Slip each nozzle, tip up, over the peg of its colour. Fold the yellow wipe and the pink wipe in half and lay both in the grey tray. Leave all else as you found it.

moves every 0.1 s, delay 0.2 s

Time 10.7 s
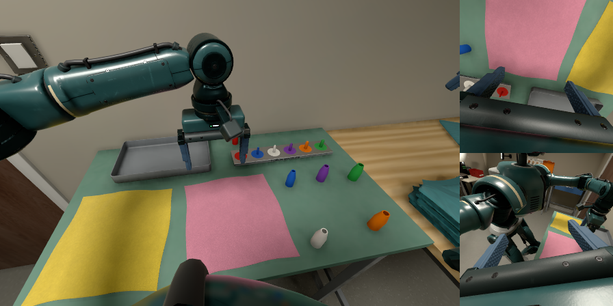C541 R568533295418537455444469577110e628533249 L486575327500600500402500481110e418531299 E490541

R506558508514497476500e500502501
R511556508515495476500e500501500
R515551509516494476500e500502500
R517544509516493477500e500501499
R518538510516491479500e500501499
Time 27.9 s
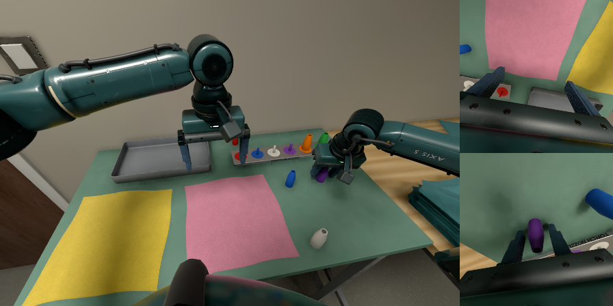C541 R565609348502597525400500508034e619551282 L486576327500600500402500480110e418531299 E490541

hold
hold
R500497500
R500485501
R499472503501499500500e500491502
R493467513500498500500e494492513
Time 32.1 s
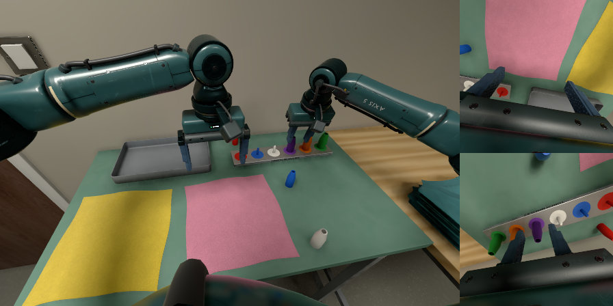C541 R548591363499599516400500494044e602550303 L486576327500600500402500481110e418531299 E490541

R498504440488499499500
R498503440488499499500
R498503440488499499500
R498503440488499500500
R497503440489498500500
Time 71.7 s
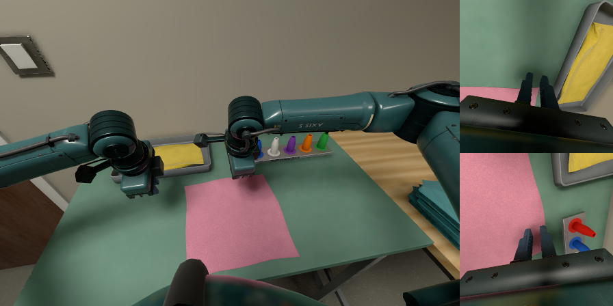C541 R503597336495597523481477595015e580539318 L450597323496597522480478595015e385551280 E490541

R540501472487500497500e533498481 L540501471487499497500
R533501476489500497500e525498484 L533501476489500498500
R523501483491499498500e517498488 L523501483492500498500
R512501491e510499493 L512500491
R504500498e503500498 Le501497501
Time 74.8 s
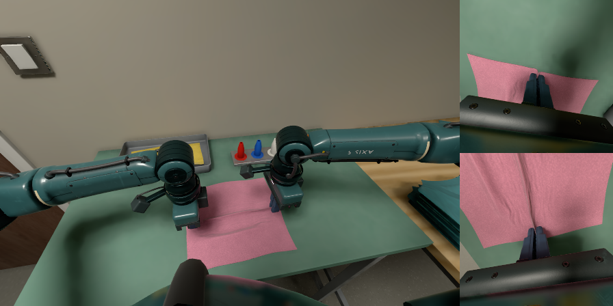C541 R525613321500600500480501598002e598546308 L471613310501600500479500598002e399561288 E490541

L499502500499500500490
hold
L499502500500500501500
hold
hold
hold
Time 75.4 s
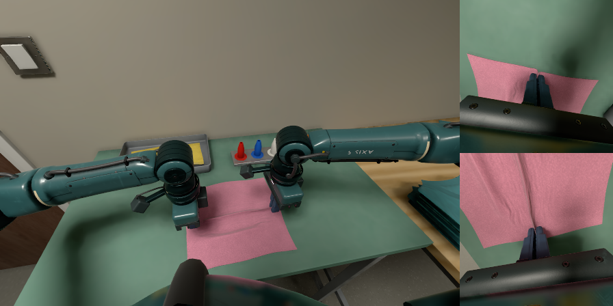C541 R525613321500600500480500598002e598546308 L471613310500600500480500598002e399561289 E490541

R501487500 L499487500
R501470500 L499470500
R500457500 L499458500
R500453499 L499454500
R500452500e500477499 L500453500e500464506
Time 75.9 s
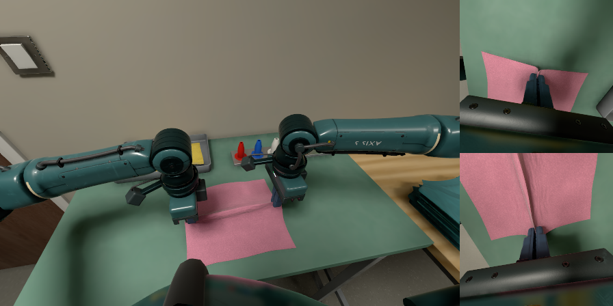C541 R525602321500600500480500598002e599541307 L471601310500600500480500598002e399556290 E490541

R500452501e499476499 L499452501e501458504
R496453504 L495453504
R490457510501500500500 L489458510e495462496
R478469522505500500500 L478470522504500501500e487468490
R468480532510500501500 L468480533510500502500
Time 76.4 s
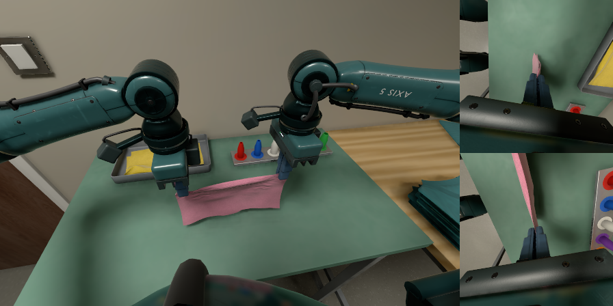C541 R523576323500600500480500598002e596530308 L468576312500600500480500598002e398537291 E490541

R462492538511500502500 L461491538511500502500
R460498541511501503500 L460498540511500502500
R460502541511501502500 L461501540511501503500
R459502541511500502500e464496513 L460502540511501503500
R459502541511500503500 L460501540511500502500
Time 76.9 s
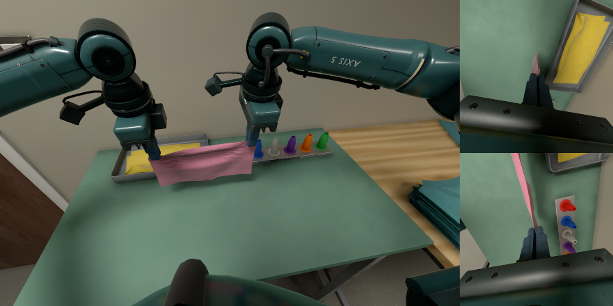C541 R503570343497598518481481596002e577526317 L448570332497598519481481596002e388533283 E490541

R459501542512500503500 L460501540511500502500
R460502542511501502500 L460501540510500502500
R460502542511501502500 L460501541511500502500
R460502542512500502500 L461501540511500502500
R462503541512500502500 L463502539511500502500
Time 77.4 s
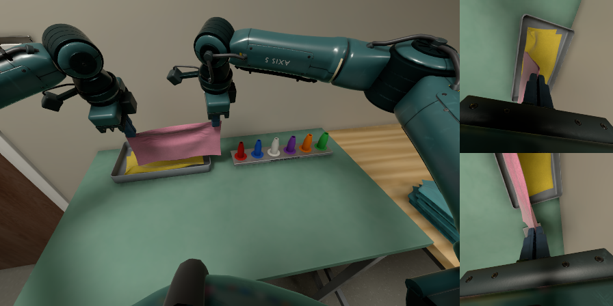C541 R480570365494593537483463591002e555526322 L426571353493593537482462591002e382536278 E490541

R470507536510500502500 L471506535510500502500
R479512532509500502500 L479511531509500502500
R487514529509500502500 L488513527508500502500
R491516526508500502500 L493515524507500501500
R494518523507500502500 L495516521507500501500
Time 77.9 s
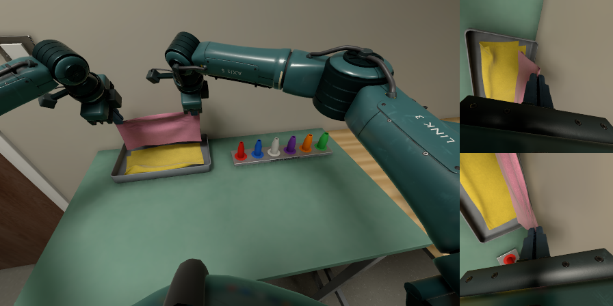C541 R466574384491585552484447583002e538530322 L411575371490585552484447583002e382541278 E490541

R497517519506500501500 L497515518506500501500
R498510511 L499508511
R500503504502500500500
L500500500501500500500
hold
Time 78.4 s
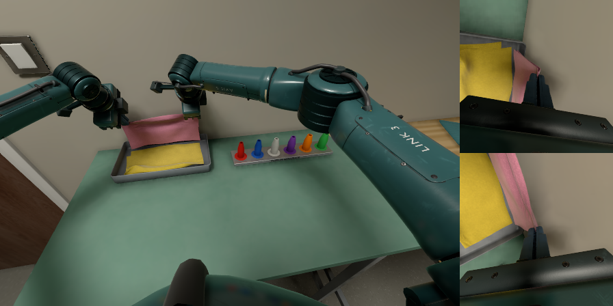C541 R464580392489580559485440578002e534534321 L409581379489581558485441579002e384545279 E490541

L500500500
hold
hold
hold
hold
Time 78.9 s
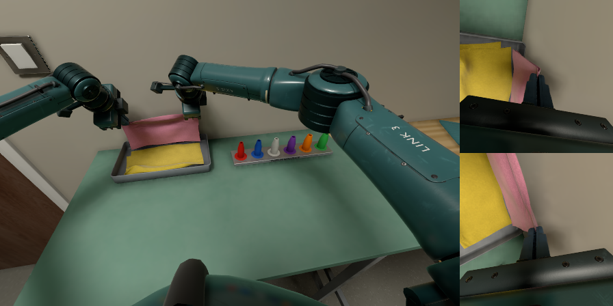C541 R464580392489580559485440578002e535534322 L409581379489580559485440579002e383545279 E490541

hold
hold
hold
hold
hold
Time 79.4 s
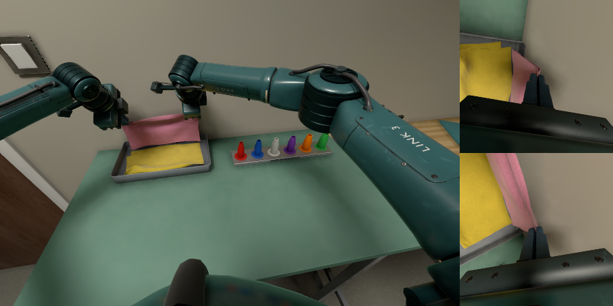C541 R464580392489580559485440578002e535534322 L409581379489580559485440579002e383545279 E490541

hold
hold
hold
hold
hold
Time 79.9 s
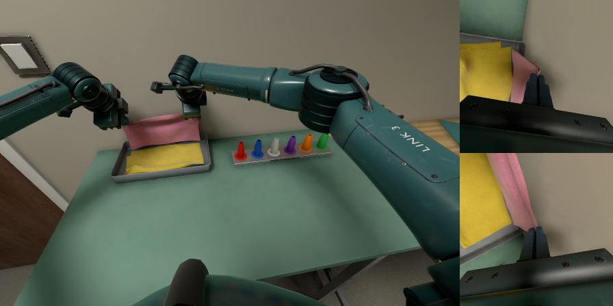C541 R464580392489580559485440578002e535534322 L409581379489580559485440579002e383545279 E490541

hold
hold
hold
R501508490499500500500 L502507489
R503517479498500500500 L504514478499500500500
R504520473498499500500 L505518473498500499500
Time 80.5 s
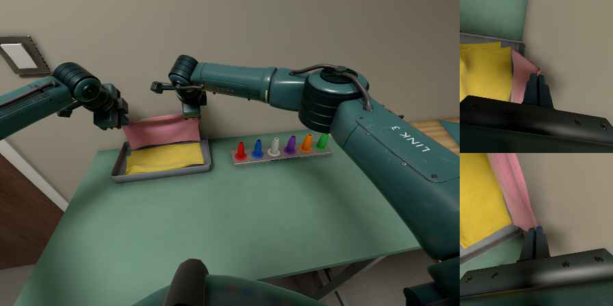C541 R464582390489580559485440579002e536535322 L409582377489580559485440579002e382545278 E490541

R504520473498500500500 L505520472498500499500e488504486
R505521474498500500500 L505521474498500500500
R504522476 L504522476
R504522478 L504522477
R504521479 L503521480
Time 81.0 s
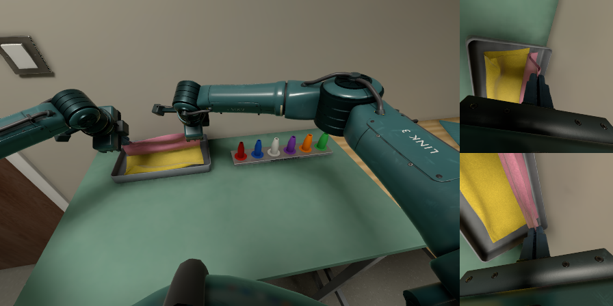C541 R466593376489582557485442580002e544538323 L412593363489582556485443580002e376549270 E490541

R503519482 L503519483
R503518485 L503518485
R502517486499500499500 L503516486
R502515487 L502515487
R501509492500500500500 L501509492
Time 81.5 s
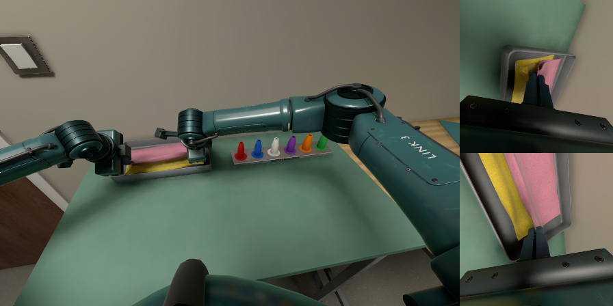C541 R468604366489582556485443581002e546542323 L414603353489582556485443580002e373553265 E490541

R501503498
hold
hold
hold
R500500500500500500513 L500500500500500499513
hold
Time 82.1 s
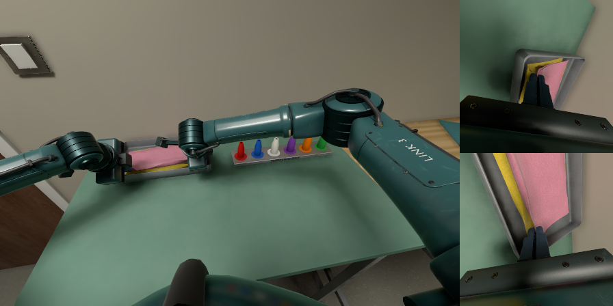C541 R468606364489582556485443581002e547543323 L414606351489582556485443581002e372554263 E490541

L500500500
hold
R500498499 L500498500
R501489495 L501489495
R503478491 L501479490
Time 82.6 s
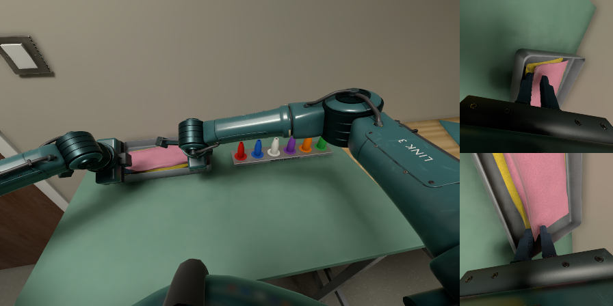C541 R468606364489582556485443581015e547543323 L414605351490582556484443581015e372554263 E490541

R505472487 L500474486
R508472483498500499500 L498473482498501500500
R517473478495500499500e518478498 L492472474495501500500
R524473474492500499500e524479497 L486474467492500499500e488482478
R528473471491500498500 L483474464491500498500
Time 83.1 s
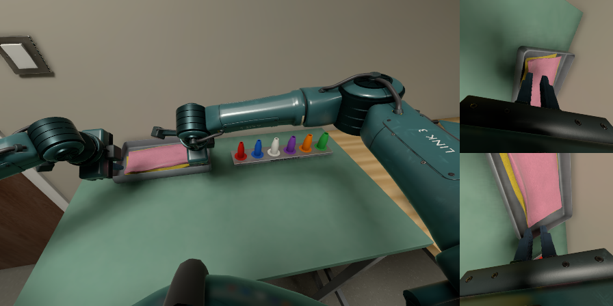C541 R473592356490584553484446582015e553534323 L413591342490584554485446582015e368548257 E490541

R528474471491500498500 L483475463490500498500
R528475471491500498500 L483476462490500499500
R528475472491500498500 L484476464491500499500
R523480476492500498500 L487480471492500499500
R517485483494500498500 L490485479494500499500
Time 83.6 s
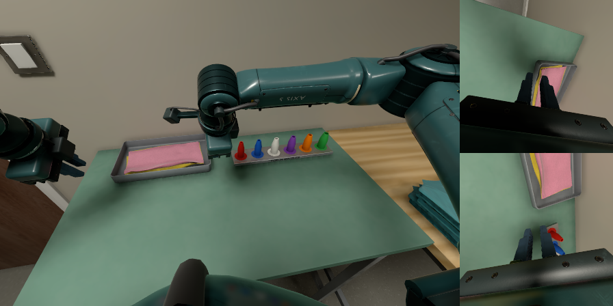C541 R488577340492592539483460590015e568526320 L404578322493592539483461590015e363541243 E490541

R509493491496500499500 L494492489
hold
L500501500499500500500
R500500501
L500500500
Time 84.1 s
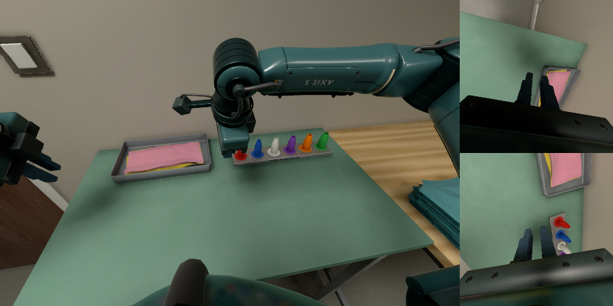C541 R493573335493594533482466592015e572524319 L402573316494594534483466592015e362539239 E490541

hold
hold
hold
hold
hold
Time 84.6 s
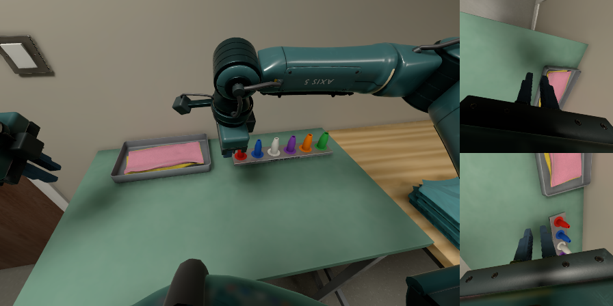C541 R493573335494594533482466592015e572524319 L402573316494594533483466592015e362539239 E490541

hold
hold
hold
hold
hold
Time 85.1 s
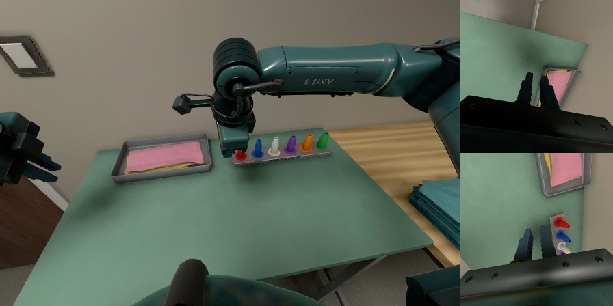C541 R493573335494594533482466592015e572524319 L402573316494594533483466592015e362539239 E490541

done
